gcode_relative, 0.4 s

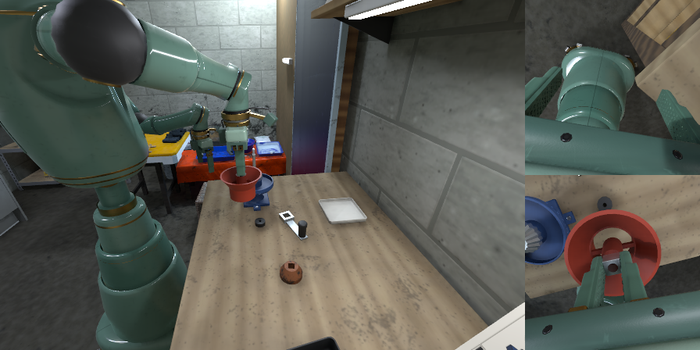R 310 -411 198, 1 -1 -100, -54 -84 1, 19. L 348 -22 55, 0 0 -100, 0 -100 0, 110. Base. Camera 46 -913 473, 49 74 -46, 83 -56 -3

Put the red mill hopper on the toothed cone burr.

T1 G91 G1 X55.2 Y49.8 Z63.9 A-0.1 B0.1 C1.8 S6.5
